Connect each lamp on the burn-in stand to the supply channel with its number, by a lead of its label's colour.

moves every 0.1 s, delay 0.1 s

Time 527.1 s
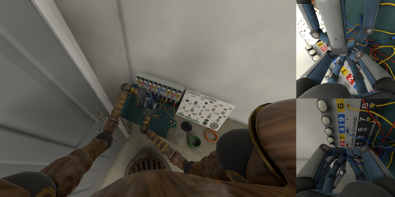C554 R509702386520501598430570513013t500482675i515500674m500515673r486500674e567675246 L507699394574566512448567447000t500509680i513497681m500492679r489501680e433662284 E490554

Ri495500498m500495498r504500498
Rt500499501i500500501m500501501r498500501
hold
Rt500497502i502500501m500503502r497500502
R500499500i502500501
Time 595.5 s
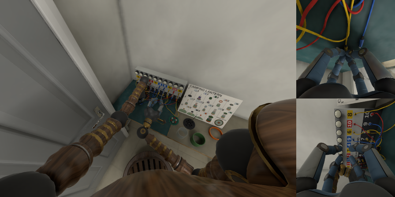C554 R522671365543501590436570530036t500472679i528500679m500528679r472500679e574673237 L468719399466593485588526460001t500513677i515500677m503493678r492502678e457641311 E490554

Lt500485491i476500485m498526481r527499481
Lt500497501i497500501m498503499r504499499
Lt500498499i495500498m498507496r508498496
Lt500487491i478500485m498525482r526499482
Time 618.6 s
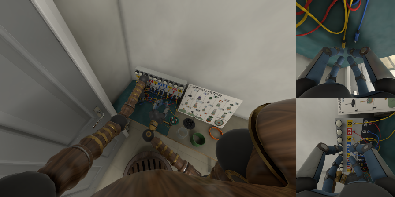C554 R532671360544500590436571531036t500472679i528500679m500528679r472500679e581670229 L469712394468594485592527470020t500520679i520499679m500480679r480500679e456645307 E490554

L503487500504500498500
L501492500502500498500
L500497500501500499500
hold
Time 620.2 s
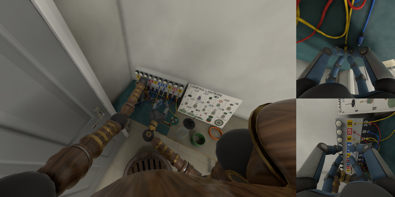C554 R532671360544500590436571531036t500472679i528500679m500528679r472500679e581670229 L466719396466593484590527465019t500519679i519500679m500480679r480500679e456644309 E490554

Lt500495500i496500500m500506499r506500499
Lt500497500i495500500
Lt500501500i495501500m500505500r505500500
Li494501499m500504500r504500500
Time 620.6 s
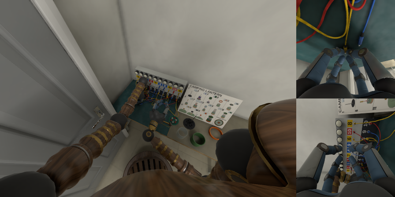C554 R532671360544500590436571531036t500472679i528500679m500528679r472500679e581670229 L466719396466593484590527465011t500516679i517499680m500486679r485500679e456644309 E490554

Li493501499m500505500r505500500
Li493501499m500505500r505500500
Li492501499m500506500r506500500
Lt500498499i495501497m500503498r503499498
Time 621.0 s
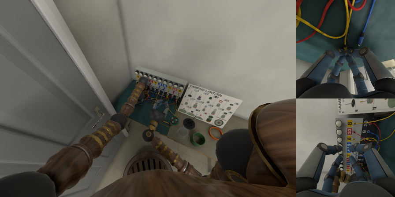C554 R532671360544500590436571531036t500472679i528500679m500528679r472500679e581670229 L466719396466593484590527465010t500518679i514499681m500489680r489501680e456644309 E490554

Lt500493497i489501493m500509494r509499494
Lt500491496i487501492m500512493r511499493
Lt500491496i486501493m500513493r512498494
Lt500491496i485501492m500513493r512498493
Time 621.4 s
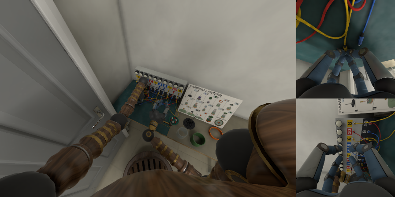C554 R532671360544500590436571531036t500472679i528500679m500528679r472500679e581670229 L466719396466593484590527465006t500516679i512499680m500490679r491502679e456644309 E490554

Li484501492m500514492r513498493
Lt500491495i483501490m500516491r514498492
Lt500490494i482501489m500517490r515498491
Lt500489494i481501488m500518489r516498490
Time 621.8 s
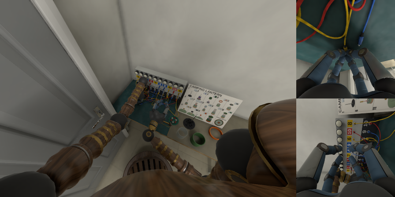C554 R532671360544500590436571531036t500472679i528500679m500528679r472500679e581670229 L466719396466593484590527465005t500515679i512499680m500490680r492502679e456644309 E490554

Lt500489494i480501488m500519488r517498489
Lt500488493i479501487m500520487r518498488
Li478501486m500521487r519498488
Lt500487493i477501486m500522486r520498487
Lt500499501i498501499m500503500r501498501
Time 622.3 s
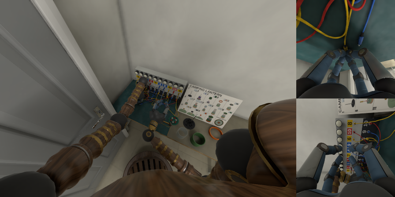C554 R532671360544500590436571531036t500472679i528500679m500528679r472500679e581670229 L466719396466593484590527465004t500514678i511499680m500490679r492502678e456644309 E490554

Lt500495497i489501493m500510494r508498495
Lt500483489i470501480m500529480r527499481
L499501499t500471479i456501464m500544463r542499464
L500498498t500469478i453501460m500546459r544498461
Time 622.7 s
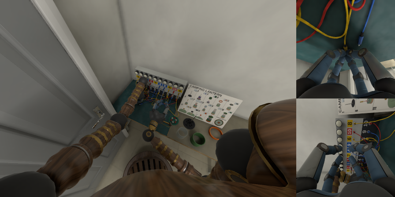C554 R532671360544500590436571531036t500472679i528500679m500528679r472500679e581670230 L466719396466593484590527465004t500514678i511499680m500490680r492502679e456644309 E490554

L501495498501500499500
L503491498503500498500m500546460
L505488496504500498500t500497498i491502495m500509495r506499496
L506486495504502499500t500486491i474502482m500526482r523499484
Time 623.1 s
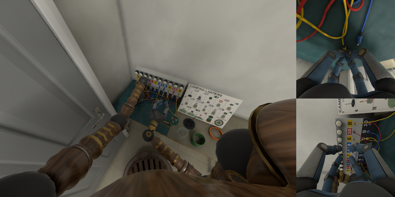C554 R532671360544500590436571531036t500472679i528500679m500528679r472500679e581670229 L467717396467594486590526466003t500513678i510498679m500490679r493501678e455645307 E490554

L507485496505505499500t500474482i459502467m500541466r538499468
L507487496504508499500t500470478i455501460m500546459r543498461
L507488496504511499500
L507489497503514500500r542498462
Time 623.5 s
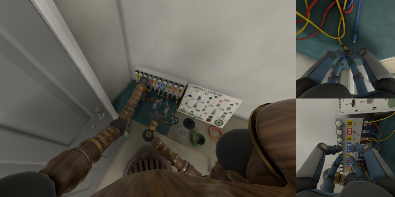C554 R532671360544500590436571531036t500472679i528500679m500528679r472500679e581670229 L470711395469595495588527461004t500514678i509498679m498490679r493502678e454651301 E490554

L507490497503516501500
L507491497503517501500
L507491496503517501500
L507490497503517501500e491508490
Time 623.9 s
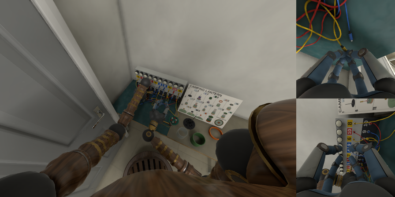C554 R532671360544500590436571531036t500472679i528500679m500528679r472500679e581670229 L474707394468595507576530443004t500514678i508498679m498490679r494502678e452655295 E490554

L506491497503518500500
L506491497503518500500
L507490497503517501500
L506490497503517501500
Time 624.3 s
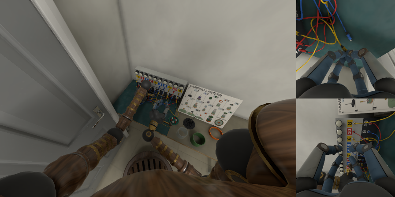C554 R532671360544500590436571531036t500472679i528500679m500528679r472500679e581670230 L477702394472594520558534425004t500514678i508498679m498490679r494502678e449659290 E490554

L506491497503517501500
L506491496503517501500
L506491497503517500500
L506491497503517500500
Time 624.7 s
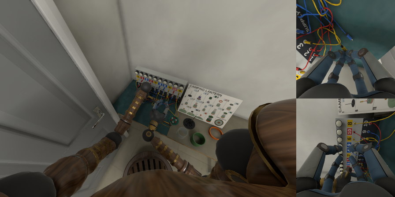C554 R532671360544500590436571531036t500472679i528500679m500528679r472500679e581670230 L480698393477592531536538415004t500514678i508498679m498490679r494502678e446662284 E490554

L506490498503517499500
L506491499503517497500
L507492501503517496500
L506493501502516494500
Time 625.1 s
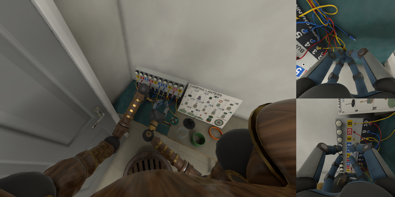C554 R532671360544500590436571531036t500472679i528500679m500528679r472500679e581670230 L484695393488591540513542410004t500514678i508498679m498490679r494502678e444665279 E490554

L506492502502516493500
L506492503502516493500
L507492503502516492500
L506492503502516492500
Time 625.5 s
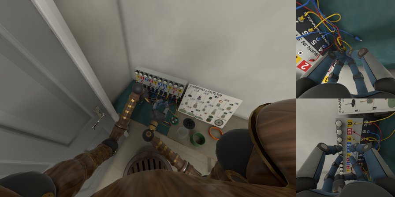C554 R532671360544500590436571531036t500472679i528500679m500528679r472500679e581670230 L488691395507590544494544410004t500514678i508498679m498490679r494502678e441666276 E490554

L506493502502516492500
L506493503502516492500
R499499499 L507492503502516492500
R495500501500499500500 L507492503502516492500
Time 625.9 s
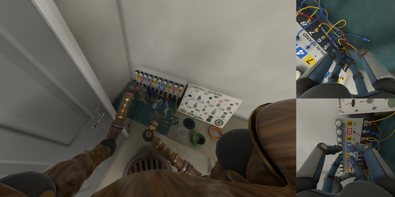C554 R532671360544500590436571531036t500472679i528500679m500528679r472500679e581670230 L492688396528586542478548415004t500514678i508498679m498490679r494502678e438667276 E490554

R490501504 L507493503502516492500
R482502508500498500500 L506492503502516492500
R475503511500498500500 L506492504502516492500
R468504515500497500500 L507492504502516492500
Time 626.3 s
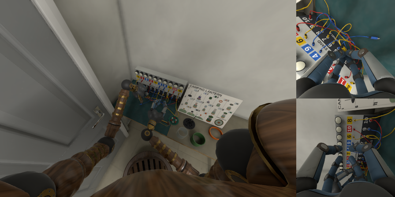C554 R528671363542500591436571530036t500472679i528500679m500528679r472500679e579671232 L495685398547581535464554424004t500514678i508498679m498490679r494502678e436665279 E490554

R462504517500496500500 L507493503502516492500
R460505518500496500500 L506493503502516492500
R461505518500496500500 L506492504502516493500
R466504516499496501500 L506492503501514493500
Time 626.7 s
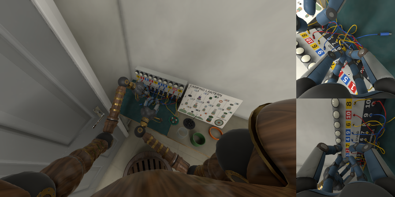C554 R512674370538499593435571527036t500472679i528500679m500528679r472500679e569674242 L500682399564573524453561436004t500514678i508498679m498490679r494502678e433662285 E490554

R473503512499496501500 L506494502501511494500
R481502508500497500500 L505496501501508496500
R488501505500498500500 L503496500501506497500
R494500502
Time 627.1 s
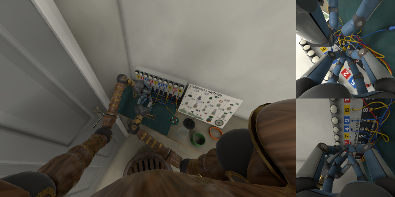C554 R500676376534500594434571524036t500472679i528500679m500528679r472500679e561675250 L502680400573567513448567446004t500514678i508498679m498490679r494502678e432658292 E490554

R499500500
hold
hold
hold
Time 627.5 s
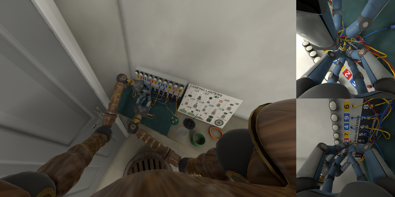C554 R498676377533500594433571523036t500472679i528500679m500528679r472500679e560675251 L503679401574566512448568448004t500514678i508498679m498490679r494502678e432657293 E490554

hold
L501499499
L502500499
hold
hold
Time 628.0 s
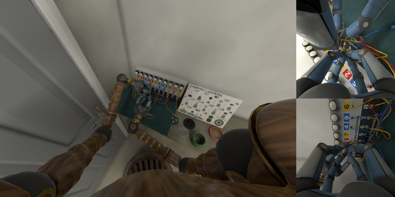C554 R498676377533500594433571523036t500472679i528500679m500528679r472500679e560675251 L503679401574566512448568448004t500514678i508498679m498490679r494502678e432657293 E490554

hold
hold
L500499499502503500500
L501498499504507499500
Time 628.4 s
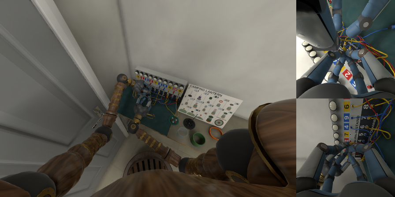C554 R498676377533500594433571523036t500472679i528500679m500528679r472500679e560675251 L503680401574566512447568449004t500514678i508498679m498490679r494502678e432657293 E490554

L501498500506510497500
L501499500507511497500
L501499499508512497500
L502498499508512497500
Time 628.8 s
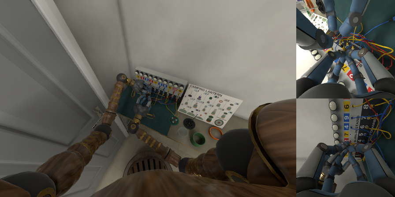C554 R498676377533500594433571523036t500472679i528500679m500528679r472500679e560675251 L504679401578563506443574464004t500514678i508498679m498490679r494502678e431655295 E490554

L502498499507510498500
L501498499505508499500
hold
L500499499501501499500
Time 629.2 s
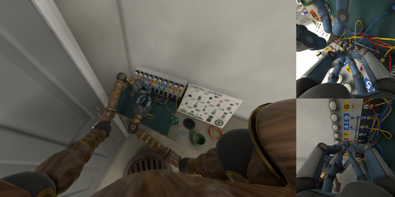C554 R498676377533500594433571523036t500472679i528500679m500528679r472500679e560675251 L504679401580560501441578479004t500514678i508498679m498490679r494502678e430653298 E490554

hold
L500499499500500500500
hold
hold
